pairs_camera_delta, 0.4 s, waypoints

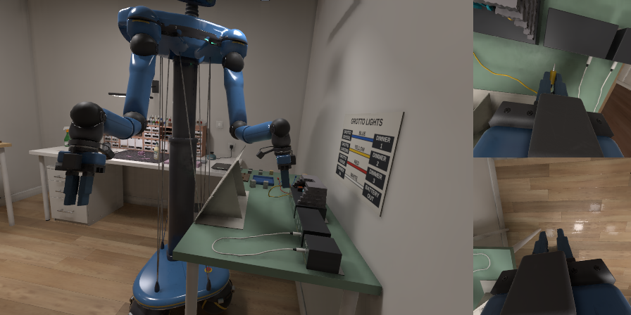R -406 109 540, -4 99 -13, -100 -5 -3, 22. L 195 106 846, 14 98 17, -14 19 -97, 11. Base. Camera 422, 8 -98 -20

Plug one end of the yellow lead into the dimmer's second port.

R: position x=+0 y=+1 z=+0 | L: position x=-6 y=+85 z=-15 rotation rx=-0.5 ry=+2.3 rz=+0.5 grip=-11 | base forward=+0 left=+0 turn_left=+0.0
